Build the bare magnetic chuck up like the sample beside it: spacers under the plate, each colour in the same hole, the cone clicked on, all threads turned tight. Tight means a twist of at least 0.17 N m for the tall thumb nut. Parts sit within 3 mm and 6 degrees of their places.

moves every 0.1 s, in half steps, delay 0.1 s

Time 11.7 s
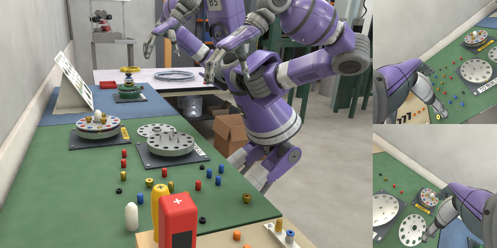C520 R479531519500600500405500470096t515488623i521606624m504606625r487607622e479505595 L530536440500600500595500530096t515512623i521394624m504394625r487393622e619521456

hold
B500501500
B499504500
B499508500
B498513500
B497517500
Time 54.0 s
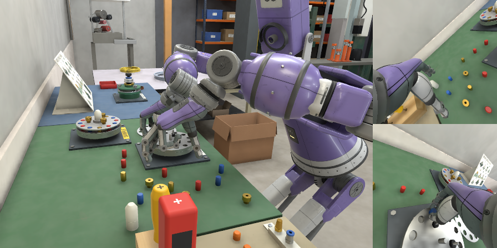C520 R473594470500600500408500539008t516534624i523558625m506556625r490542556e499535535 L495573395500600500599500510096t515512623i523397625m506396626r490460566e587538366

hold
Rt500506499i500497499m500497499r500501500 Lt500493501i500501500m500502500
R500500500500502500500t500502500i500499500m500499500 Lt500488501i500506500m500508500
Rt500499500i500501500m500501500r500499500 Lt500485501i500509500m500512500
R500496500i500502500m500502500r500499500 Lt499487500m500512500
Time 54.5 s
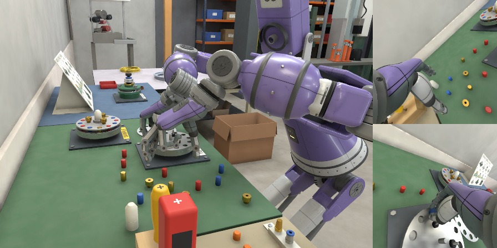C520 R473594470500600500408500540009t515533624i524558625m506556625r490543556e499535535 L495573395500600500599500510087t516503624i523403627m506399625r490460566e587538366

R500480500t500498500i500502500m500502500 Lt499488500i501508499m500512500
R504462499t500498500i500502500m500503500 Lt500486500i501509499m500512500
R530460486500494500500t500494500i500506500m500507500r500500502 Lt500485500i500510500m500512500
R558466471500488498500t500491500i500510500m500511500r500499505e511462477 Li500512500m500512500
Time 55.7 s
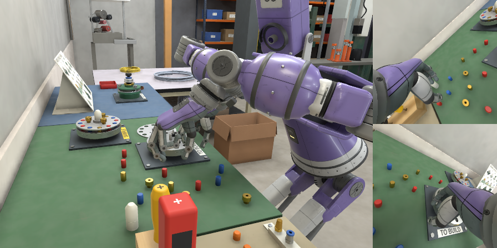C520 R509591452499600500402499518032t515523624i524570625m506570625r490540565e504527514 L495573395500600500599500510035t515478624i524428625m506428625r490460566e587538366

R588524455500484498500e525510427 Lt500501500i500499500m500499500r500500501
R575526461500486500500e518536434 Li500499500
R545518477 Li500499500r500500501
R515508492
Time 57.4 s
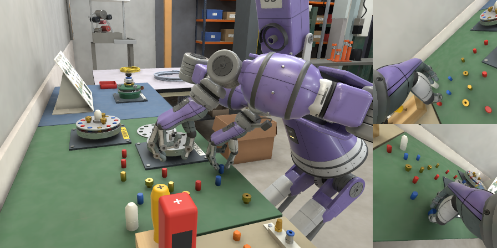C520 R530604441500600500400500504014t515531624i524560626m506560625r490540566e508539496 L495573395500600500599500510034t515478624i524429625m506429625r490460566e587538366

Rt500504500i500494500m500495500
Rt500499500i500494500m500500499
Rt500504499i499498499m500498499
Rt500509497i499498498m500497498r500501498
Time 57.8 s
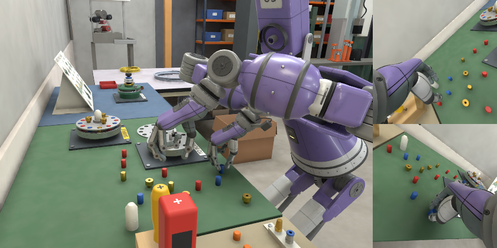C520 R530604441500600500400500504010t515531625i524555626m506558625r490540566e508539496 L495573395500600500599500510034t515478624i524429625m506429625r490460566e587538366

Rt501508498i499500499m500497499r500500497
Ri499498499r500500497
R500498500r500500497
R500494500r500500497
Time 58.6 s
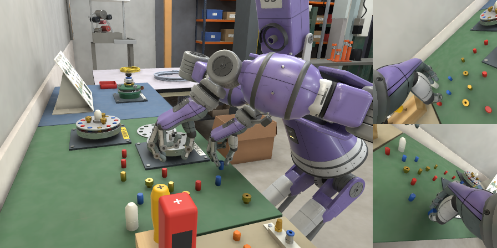C520 R529600443500600500400500507009t516533624i524557626m506558625r490541560e508538496 L495573395500600500599500510034t515478624i524429625m506429625r490460566e587539366

R438462577500538500500r500501499e497412572
R438460579500538500500t500507498i500496499e501422577
R438458579500540498500m500496499r500501498e496450582
R440464575500538498500t500508497i499496498m500496498r500501498
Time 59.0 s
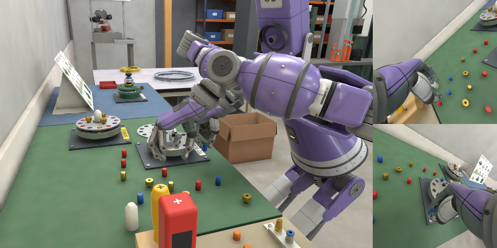C520 R516591459500600499406500533009t515534624i524557626m506558625r490542559e507522511 L495573395500600500599500510034t515478624i524429625m506429625r490460566e587538366

R447484566502532500500t501508498
R457502551502526500500
R478510528502514500500i499496499r500500499
R493504509
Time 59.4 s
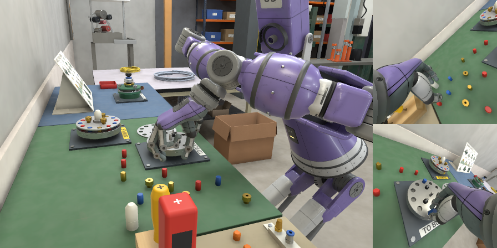C520 R506589471501600499415501553008t515534624i524557625m506558625r490543557e505520525 L495573395500600500599500510034t515478624i524429625m506429625r490460566e587538366

hold
R500500500
hold
Rt500505498i500497499m500497499
Rr500500501
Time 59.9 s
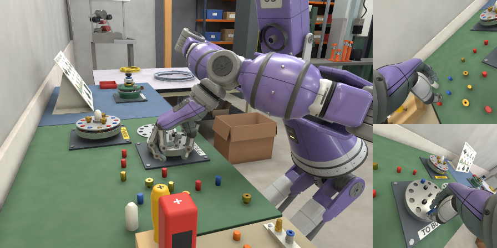C520 R506589472500600500415500553008t515534624i524557625m506558625r490543556e504521526 L495573395500600500599500510034t515478624i524429625m506429625r490460566e587538366

hold
Rr500499502
hold
hold
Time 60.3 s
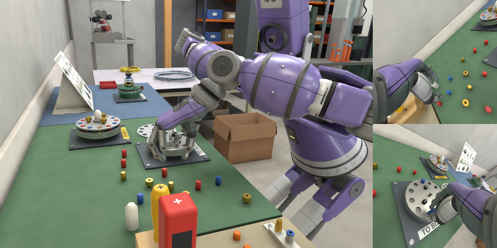C520 R506589472500600500415500553009t515533624i524557625m507558625r490542558e504521526 L495573395500600500599500510034t515478624i524429625m506429625r490460566e587538366

R500504500
R500508500
R500514500
R500516500
R500516500
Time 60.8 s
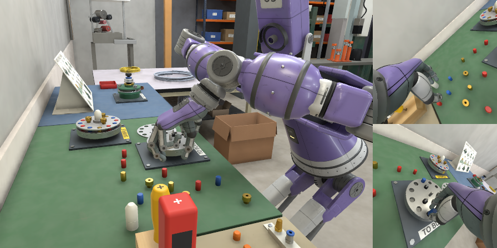C520 R506591472500600500415500553009t515533624i524557625m507558625r490542558e504522526 L495573395500600500599500510034t515478624i524429625m506429625r490460566e587538366

R500514500
R500510500
hold
R500500500
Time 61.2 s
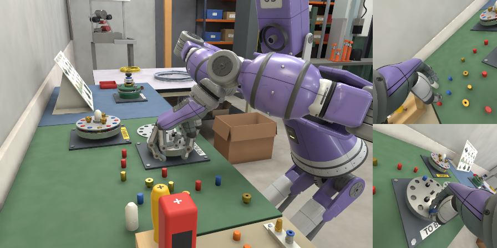C520 R505594472500600500415500553009t515533624i524557625m507558625r490542558e503523525 L495573395500600500599500510034t515478624i524429625m506429625r490460566e587538366

hold
Rt501504499i499498499m500498499 L496506501500498500500
R500500500500502500500t500501500i500499500m500499500 L471530508500484498500t501496500i500502500m500502500r500500499
R500500500500504500500t500499500i500501500m500501500 L443558517500470498500t500499500i500501500m500501500r500501500
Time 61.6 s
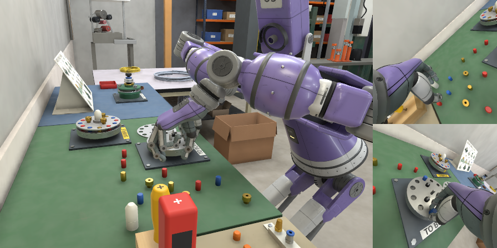C520 R506594472500600500415500553009t515533624i524557625m507558625r490542558e503523525 L495573395500600500599500511034t515478624i524429625m506429625r490460566e587538366

R498500500t500499500i500501500m500501500 L431574524500466500500t500496500i500502500m500502500r500500499
R498496500t500498500i500502500m500502500 L429576523500464502500t500501500i500499500m500500501r500500501e417510532
R500480500t500498500i500503500m500503500 L437574520500468502500i500499500m500499500e423510535
R496460503500498500500t500494500i500507500m500507500r500500501 L445570519498472502500i500499500m500499500
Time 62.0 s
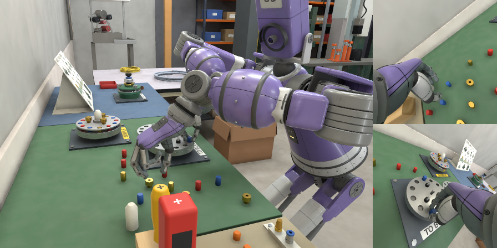C520 R505594472500600500416500555012t515531624i524558625m507559625r490542558e503523525 L481587399501600500594499534029t515475624i524430625m506430625r490460566e571540371

R471446519500488500500t500491500i500512500m500511500r500499504 L468546512500484502500
R445440535500480500500t500493500r500499505 L490516503500494500500
R434436544500474500500t500497500r500499505
R432438546500474500500i499502500r500499504 L500498502
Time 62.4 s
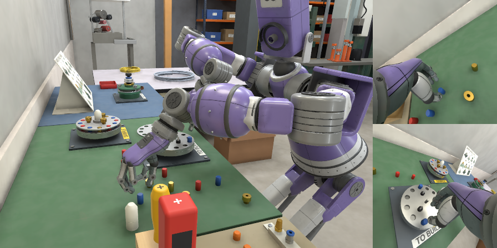C520 R499583475500600500412500548031t515524624i524569625m507569625r490541561e505518534 L474597401501600500589499546032t515476624i524429625m506429625r490460567e562543376

R432436544500474500500
R430434544500474502500e524492582
R432436544500472502500r500500501e525496574
R432436544500472500500e520508565
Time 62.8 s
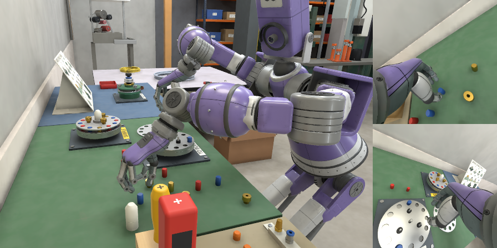C520 R484569485500600500405500530033t515523624i523571625m507571625r490540565e509517553 L474597401501600500589499546032t515476624i524429625m506429625r490460567e562543376

R432436544500474500500e511522556
R432440544500474500500e508524545
R434450542500474502500
R441460539500478502500
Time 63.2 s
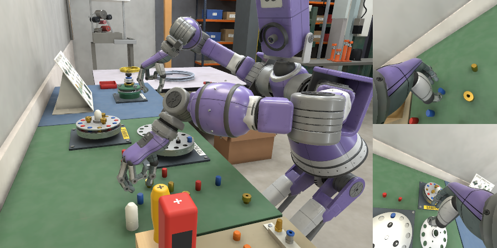C520 R470556494501600500401501511033t515523624i523571625m507571625r490540566e512520565 L474597401500600500589500546032t515476624i524429625m506429625r490460567e562543376

R465478524500486502500e500516514
Re498510504
hold
hold
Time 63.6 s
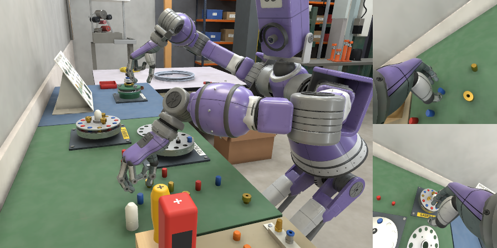C520 R462550500500600500400500499033t515523624i523571625m507571625r490540566e512523569 L474597401501600500589499546032t515476624i524429625m506429625r490460567e562543376

L500516498t500498500i500503500m500503500
L499532496500500502500t500496500i500505500m500505500
L499534496m500505500
L500526500t500497500i500505500m500505500
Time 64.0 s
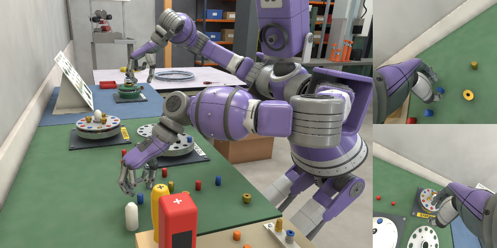C520 R462550500500600500400500499033t515523624i523571625m507571625r490540566e512522569 L474600401500600500589500546028t515475624i524432625m506432625r490460567e562544376

L502516500t500497500i500505500m500505500
L500510500t500497500i500505500m500505500
Lt500497500i500505500m500505500
L500502500t500497500i500505500m500505500
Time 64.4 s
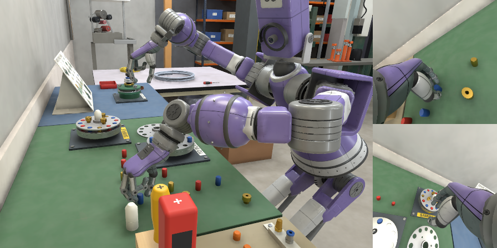C520 R462550500500600500400500500033t515523624i523571625m507571625r490540566e512522569 L474604401500600500589500546018t515471624i524438625m506438625r490460567e562546375

Lt500496500i500505500m500505500
Li500505500m500505500
Lt500501500i500501500m500506500
Lt500497499i499502499m500502499r500500499
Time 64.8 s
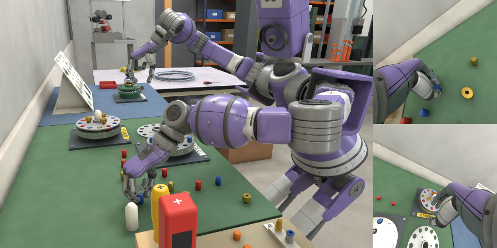C520 R462550500500600500400500500033t515523624i523571625m507571625r490540566e512522569 L474604401500600500589500546010t515468624i524443626m506443626r490460567e562547375

Lt500492498i499503499m500502498r500500497
Lm500500498
L500498500m500502499r500500497
L500494500i499504499m500503499r500500497
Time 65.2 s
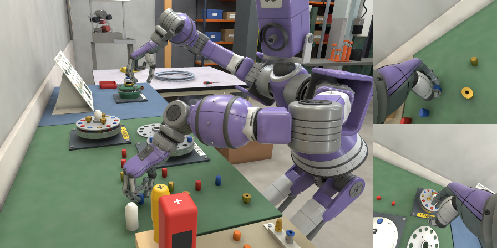C520 R462550500500600500400500500033t515523624i523571625m507571625r490540566e512522569 L474604401500600500589500546009t515468624i524443626m506444625r490460564e562547375

L500486500m500504498r500500497
L501476506r500500497e500480502
L508466535t501494498i499504498r500499498
L514460566r500499498
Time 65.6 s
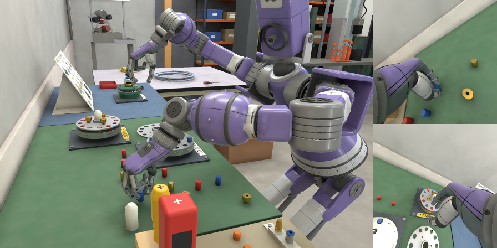C520 R462550500500600500400500500033t515523624i523571625m507571625r490540566e512522569 L474601401500600500589500546009t515467624i524443626m507444625r490460561e562545375

L517466587t501493498
L518472595r500499498
L520478597t501491498i499504499m499504499e461476535
L520478597r500499498
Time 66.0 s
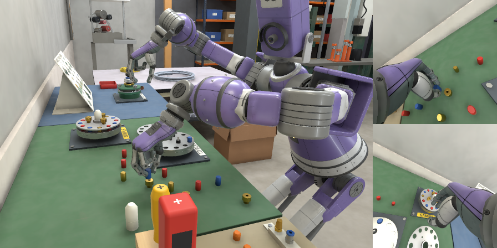C520 R462550500500600500400500500033t515523624i523571625m507571625r490540566e512522569 L477595415499600500589501546009t515468624i524444625m507444625r490459559e557541380

L522478597i499505499
R500498500 L520476597r500499499
L520478597e457474555
L520480597
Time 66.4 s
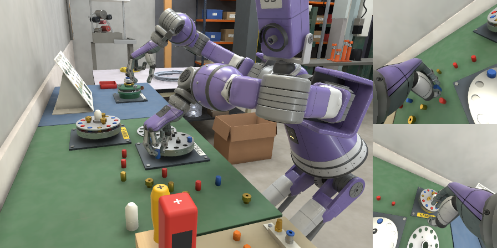C520 R462550500500600500400500500033t515523624i523571625m507571625r490540566e512523569 L481590437499600500589501546008t515467624i524443626m506444626r490458557e548536389

L518498583
L514516564
L507516537
hold
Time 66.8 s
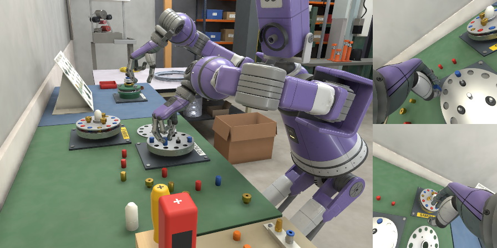C520 R462550500500600500400500500033t515523624i523571625m507571625r490540566e512522569 L485588456500600500589500546008t515467624i524444626m506444626r490457556e540534400

hold
hold
hold
hold
